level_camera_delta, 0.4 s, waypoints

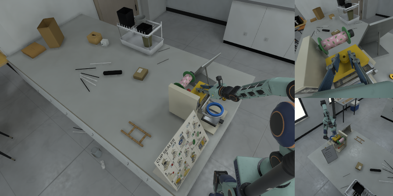R 258 954 808, -49 55 68, 81 0 59, 32. Base. Camera 1243, -9 78 62, 99 11 0

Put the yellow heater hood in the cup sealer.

R500521499500500500486 B500500500
